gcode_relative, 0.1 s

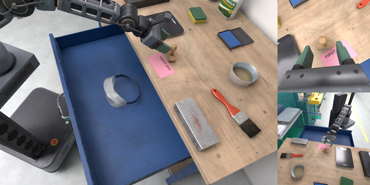R 352 -683 246, 31 -73 -60, -92 -39 0, 62. Camera -217 -770 793, 49 15 -86, 38 -93 5

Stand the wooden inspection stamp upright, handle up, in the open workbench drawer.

G91 G1 X3.1 Y-6.5 Z-3.8
